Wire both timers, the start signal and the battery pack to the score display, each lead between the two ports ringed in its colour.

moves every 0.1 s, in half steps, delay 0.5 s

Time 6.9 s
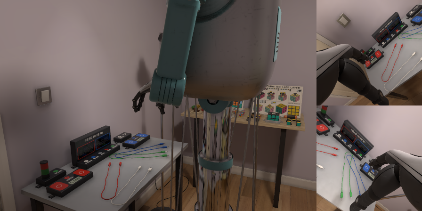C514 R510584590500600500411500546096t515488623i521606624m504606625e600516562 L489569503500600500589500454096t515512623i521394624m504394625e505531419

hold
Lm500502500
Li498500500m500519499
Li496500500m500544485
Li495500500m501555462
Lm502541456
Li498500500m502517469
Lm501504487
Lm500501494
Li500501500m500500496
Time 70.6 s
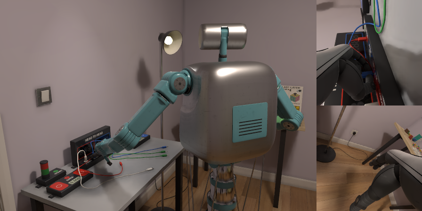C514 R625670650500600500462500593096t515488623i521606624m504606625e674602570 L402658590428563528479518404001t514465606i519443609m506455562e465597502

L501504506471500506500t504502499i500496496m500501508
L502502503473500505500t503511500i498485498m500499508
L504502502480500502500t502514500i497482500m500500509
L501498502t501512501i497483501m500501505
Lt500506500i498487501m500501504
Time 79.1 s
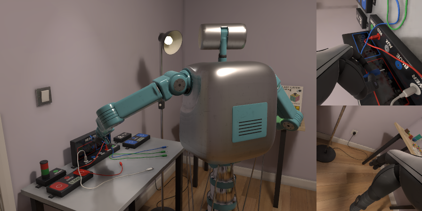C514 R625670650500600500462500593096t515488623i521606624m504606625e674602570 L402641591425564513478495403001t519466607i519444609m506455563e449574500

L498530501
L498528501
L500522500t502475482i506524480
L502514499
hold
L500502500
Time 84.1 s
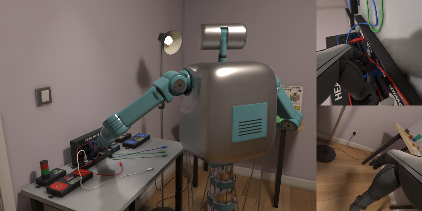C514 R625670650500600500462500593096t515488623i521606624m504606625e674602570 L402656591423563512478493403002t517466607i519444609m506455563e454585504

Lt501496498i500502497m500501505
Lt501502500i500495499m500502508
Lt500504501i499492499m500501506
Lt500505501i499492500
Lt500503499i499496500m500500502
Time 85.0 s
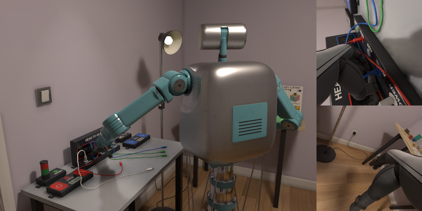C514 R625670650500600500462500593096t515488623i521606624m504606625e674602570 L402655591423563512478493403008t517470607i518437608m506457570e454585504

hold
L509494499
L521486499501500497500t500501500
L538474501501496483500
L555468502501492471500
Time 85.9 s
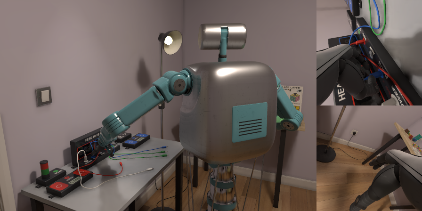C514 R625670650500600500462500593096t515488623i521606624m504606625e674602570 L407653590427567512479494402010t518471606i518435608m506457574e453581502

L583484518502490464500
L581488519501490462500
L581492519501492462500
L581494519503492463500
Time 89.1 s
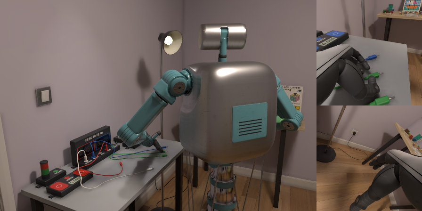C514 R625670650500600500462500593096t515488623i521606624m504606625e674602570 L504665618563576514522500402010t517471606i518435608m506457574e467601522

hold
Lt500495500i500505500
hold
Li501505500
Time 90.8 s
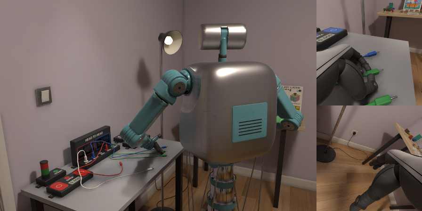C514 R625670650500600500462500593096t515488623i521606624m504606625e674602570 L504668619563576514522500402001t518465607i519443608m507456570e469602523

hold
hold
Lt503488494m500499498
hold
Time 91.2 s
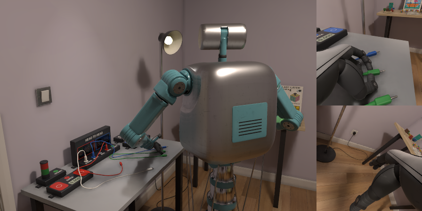C514 R625670650500600500462500593096t515488623i521606624m504606625e674602570 L504668619563576514522500402000t517465606i524444608m507456566e469603523

hold
Lt503489494
L500504500t501494497i497507496
L500508500t500501500i500500501
L502508499i501499500
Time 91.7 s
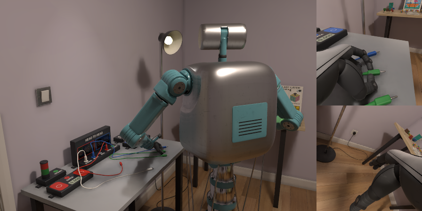C514 R625670650500600500462500593096t515488623i521606624m504606625e674602570 L504668619563576514522500402001t517465606i524444608m507456563e469602523

Lt499502501i501498500
Lt499503501i501498499
Lt499504501i501496499m500500501
Lt499506501i499494499m500501505
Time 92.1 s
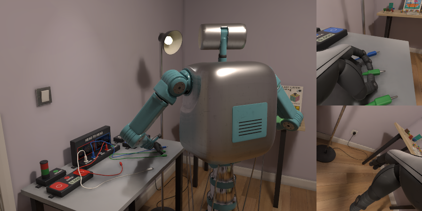C514 R625670650500600500462500593096t515488623i521606624m504606625e674602570 L504668619563576515522501402001t518466606i523444609m507455563e469603523

Lt498506502i498496500
Lt499500502i495500500m500501510
L501500497t499498502i495505500
L501498497
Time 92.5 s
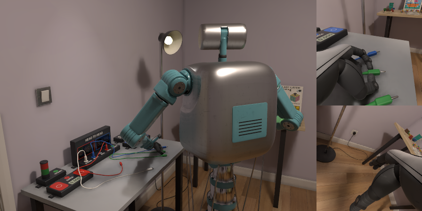C514 R625670650500600500462500593096t515488623i521606624m504606625e674602570 L504668619563576514522500402004t519467605i525440608m507455563e469603523

L502498499t499497501i498505500
Lt499497500i499500499
Lt500497498i500505497
Lt501487492i503514491m500500498
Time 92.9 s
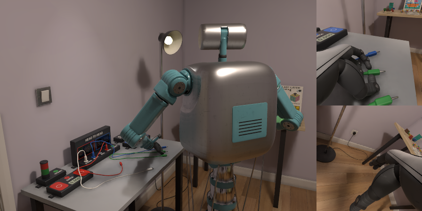C514 R625670650500600500462500593096t515488623i521606624m504606625e674602570 L504668619563576514522500402005t519468606i520438608m507457572e469603523

Lt503479486i505521486m500500497
Lt502483490i504517489m500500497
Lt502487492i503514492m500500497
Lt500489494i502512494m500500497
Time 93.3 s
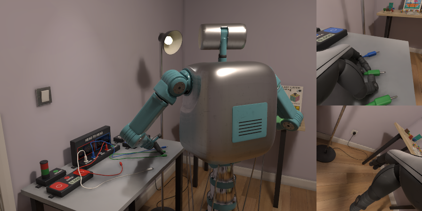C514 R625670650500600500462500593096t515488623i521606624m504606625e674602570 L504668618563576514522500402002t518466607i518441608m507457574e469603523

Lt500489494m500500497
Lm500500497
hold
Lm500500497
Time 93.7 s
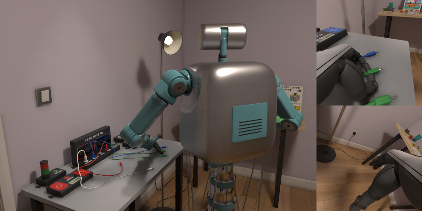C514 R625670650500600500462500593096t515488623i521606624m504606625e674602570 L504668618563576514522500402000t519465606i518443607m507457570e469603523

hold
hold
Lm500499498
Lt500494497i501506497m500499499
L500498500t501500500i500501500m500500501
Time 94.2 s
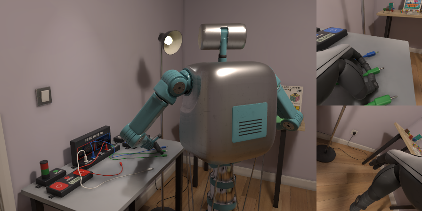C514 R625670650500600500462500593096t515488623i521606624m504606625e674602570 L504668619563576514522500402001t519465607i518443608m507457565e469603523

Lt500501500i500499500
L500498500t500502500i500498500
Lt500502500i500498499
Lt500503501i500497500
Lt500503500
Lt499501499i499497500m500500504
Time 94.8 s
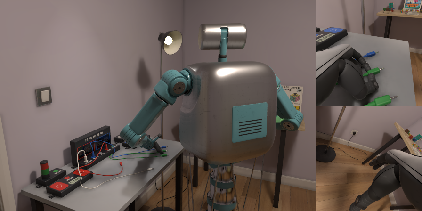C514 R625670650500600500462500593096t515488623i521606624m504606625e674602570 L504668619563576514522500402002t519466607i518443608m507456564e469602523

Lm500500506
Lt499494500i500505500m499500508
Li501505500
Li501505500
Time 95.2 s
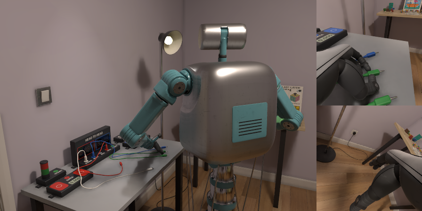C514 R625670650500600500462500593096t515488623i521606624m504606625e674602570 L504667619563576514522500402006t519469607i518440608m507457565e469602523

Lt500501499i500501499
Lt501493495i502509494m500500499
Lt502483489i503518488m500500497
Lt503476484i505523483
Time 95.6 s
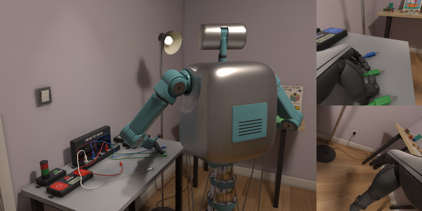C514 R625670650500600500462500593096t515488623i521606624m504606625e674602570 L504667619563576514522500402004t518467607i518440608m506457572e469602523

Lm500500497
Lt503476483i504524482m501500497
Li505524482m501500497
Lm500500497
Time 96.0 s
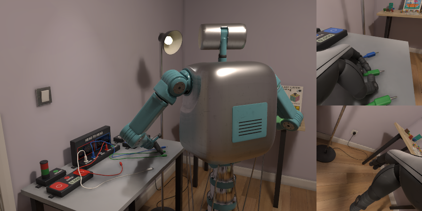C514 R625670650500600500462500593096t515488623i521606624m504606625e674602570 L504667619563576514522500402001t518466606i519442607m506457573e469602523

hold
Lt503476482m500500497
L500494500499502503500
L500484500500502507500
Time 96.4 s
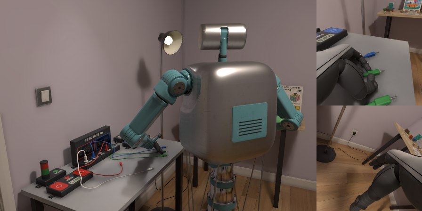C514 R625670650500600500462500593096t515488623i521606624m504606625e674602570 L504668619563576514522500402000t518465607i519443608m506457569e469602523

L494464501500504516500i506524481m500499498
L480442502502506527500
L464430506502506534500
L449434505501504537500
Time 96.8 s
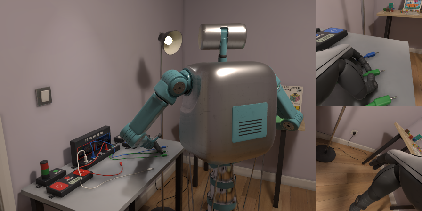C514 R625670650500600500462500593096t515488623i521606624m504606625e674602570 L504667618563576514521500402000t518465607i519443609m506457566e468602523

L439442507501506537500
L435450509501506537500
L431454509501506537500
L428460508501508537500
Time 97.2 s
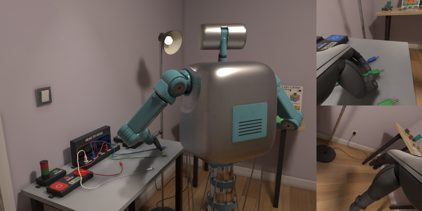C514 R625670650500600500462500593096t515488623i521606624m504606625e674602570 L501658619551585513518504402001t518465607i518443609m507456563e464599520

L426466509501508537500
L426472509501506537500
L425476510502506538500
L422480510502506538500
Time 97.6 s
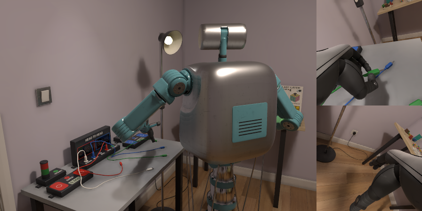C514 R625670650500600500462500593096t515488623i521606624m504606625e674602570 L487647620526596512512509401001t519465607i518443609m507456563e458593521

L420484511501506537500
L423488511501506537500
L423494511501506537500
L421498512503508536500e492486507
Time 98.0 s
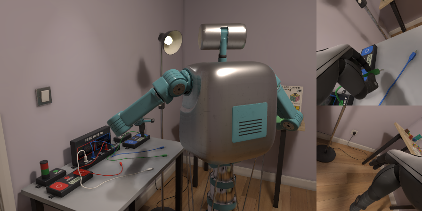C514 R625670650500600500462500593096t515488623i521606624m504606625e674602570 L470640622500599512504512401001t519465607i518443609m507456563e454587522

L419504513503508536500
L419512513502506538500
L427526514502506538500
L432536515501506537500
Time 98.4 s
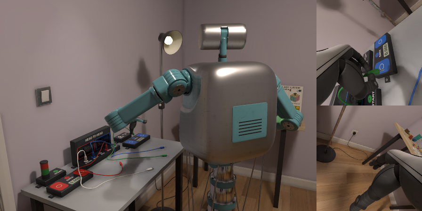C514 R625670650500600500462500593096t515488623i521606624m504606625e674602570 L451636625473595514495513401001t519465607i518443609m507456563e452584523

L448546515501506537500
L468548510502506538500
L489542504501506529500
L498530501502502515500
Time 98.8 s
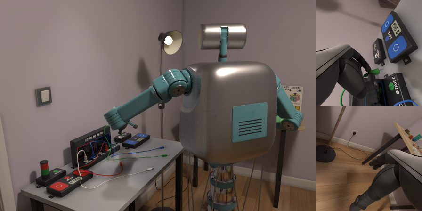C514 R625670650500600500462500593096t515488623i521606624m504606625e674602570 L433638628448584517487512402001t519465607i518443609m507456563e452584526

L502518499501500506500
L502508499
hold
hold
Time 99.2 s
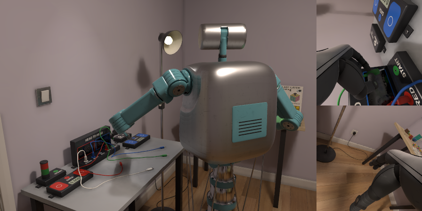C514 R625670650500600500462500593096t515488623i521606624m504606625e674602570 L422646630429567521479508403001t519465607i518443609m507456563e459592530

hold
L503502501489500504500
L504504500479500508500
L504506500484500505500
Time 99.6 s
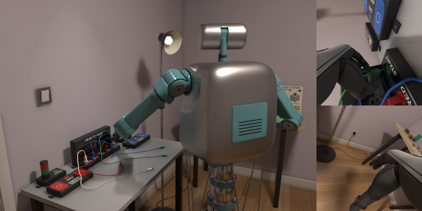C514 R625670650500600500462500593096t515488623i521606624m504606625e674602570 L422650630426563522478507403001t519465607i518443609m507456563e461594530

L502506499
L500508500
L500508500
L500510500
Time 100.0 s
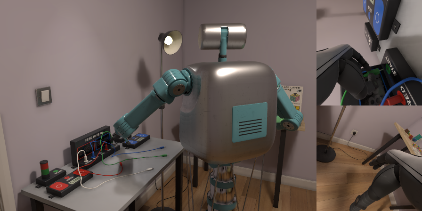C514 R625670650500600500462500593096t515488623i521606624m504606625e674602570 L422650630424563518478502403001t519465607i518443609m507456563e460593532

L500510500
hold
hold
L500502500
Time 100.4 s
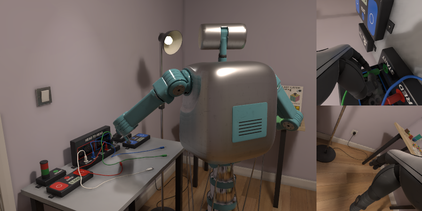C514 R625670650500600500462500593096t515488623i521606624m504606625e674602570 L423651630424563515478497403001t519465607i518443609m507456563e460593533

Lt501476481i506524480m500499499
hold
hold
L500502500503500498500
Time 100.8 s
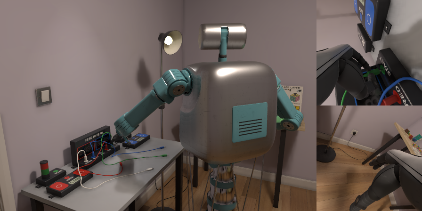C514 R625670650500600500462500593096t515488623i521606624m504606625e674602570 L423653630424563515478497403001t519465607i518443609m507456563e461593533

L500504500508500498500
L500508500514500496500
L501510497519500496500
L501510497520500495500
L501510497519500496500
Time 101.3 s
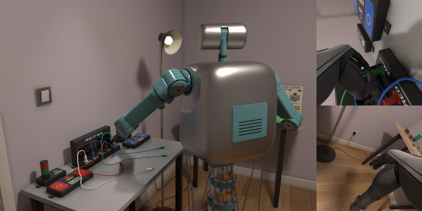C514 R625670650500600500462500593096t515488623i521606624m504606625e674602570 L423653630424563516478497403001t519465607i518443609m507455562e461594533

L501512497515500498500t503476483
L499514498511500498500
L499516498
L500514500
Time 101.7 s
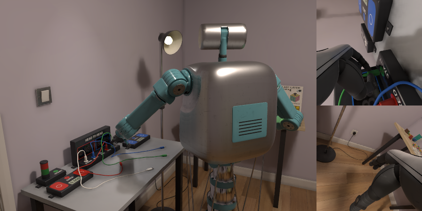C514 R625670650500600500462500593096t515488623i521606624m504606625e674602570 L423654630426563523478509403001t517465606i518443609m507455562e465598530

L500514500
L500512500
L500512500
L500514500
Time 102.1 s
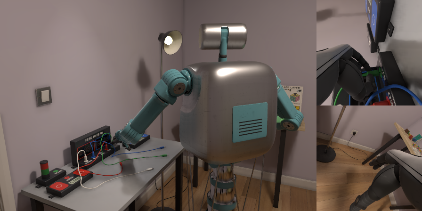C514 R625670650500600500462500593096t515488623i521606624m504606625e674602570 L423655630427562529478519404001t514464606i518442609m507455562e469602529

L500518500
L502520499
hold
L500518500
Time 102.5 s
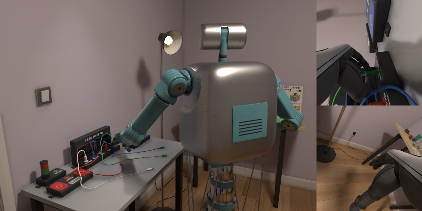C514 R625670650500600500462500593096t515488623i521606624m504606625e674602570 L423656630427561529478519404001t513464606i518442609m507455562e470603529

hold
hold
L500510504485500502500t508478486i505523482
L500504504471500506500t508482489i505520485
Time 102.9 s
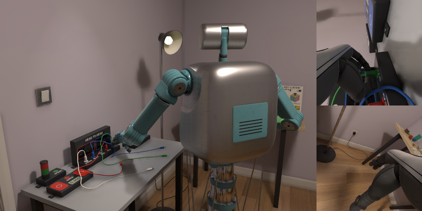C514 R625670649500600500462500593096t515488623i521606624m504606625e674602570 L423657630427561529478520404000t512464605i518442609m507455562e471603530

L500500504469500507500t507485491i504517488
L499496503473500505500t506488493i503514491
L499496503483500503500t505489494i502512492
Lt503490494i502511493
Lt502491495i502510494
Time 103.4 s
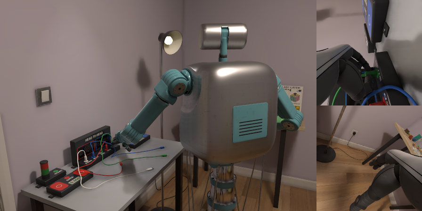C514 R625670649500600500462500593096t515488623i521606624m504606625e674602570 L423657630425562523478510403001t513464606i519443609m507455562e466599531

Lt502492495i502509495
L500500500i502508495
Lt501493496
Lt500496498i500504498
